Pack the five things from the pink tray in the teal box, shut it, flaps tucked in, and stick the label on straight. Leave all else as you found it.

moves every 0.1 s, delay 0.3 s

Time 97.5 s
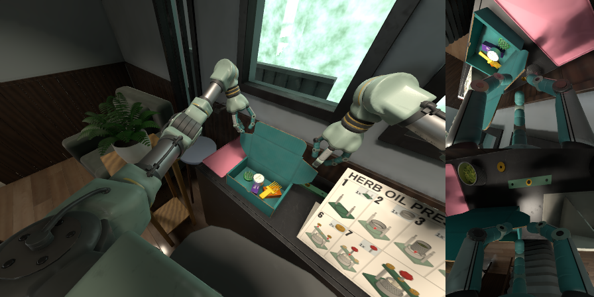C542 R581590336492599511519513403030t500477647i520511646m480511646e618550269 L525594390536590477462536585030t500523647i520488647m480488646e469568347 E527542

R499519499500501500500 L499518498e497506500
R499519498 L499519498
R500519498 L499519498
R500519498 L499518498
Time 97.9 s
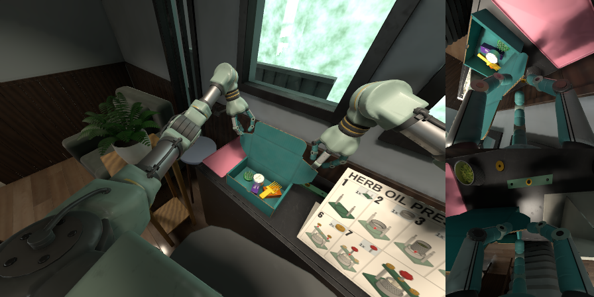C542 R581594336492599511519513403030t500477647i520511646m480511646e618553269 L525598389536591477462536585030t500523647i520488647m480488646e468569347 E527542

R500518499 L499517498
R500513499 L500512498
hold
hold
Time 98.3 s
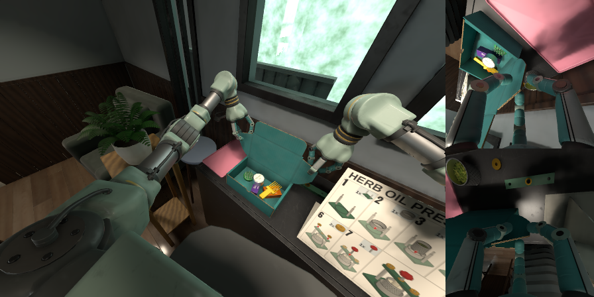C542 R581601336492599511518513402030t500477647i520511646m480511646e619558269 L525605390536591477462536585030t500523647i520488647m480488646e467573346 E527542

L499499497
hold
hold
Rt500505500i496498500m504498500 Lt500494500i495503500m503502501
R499499498 L499498497
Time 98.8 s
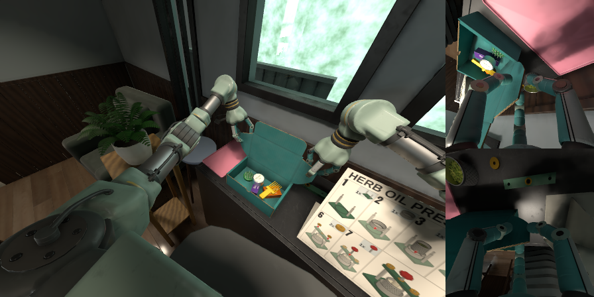C542 R581603336492599511518513402030t500477647i520511646m480511646e618561269 L525608390536591478462536585030t500523647i520488647m480488646e467575346 E527542

Rt500505500m504498500 Lt500494500i495503500m504503500
R499499497500500501500t500505500i496498500m504498500 Lt500494500i495503500m505503500
Rt500505500i496498500m504498500 L498498497t500494500i495503500m505503500
Rt500505500m504498500 L498498497500500501500t500494500i495503500m505503500
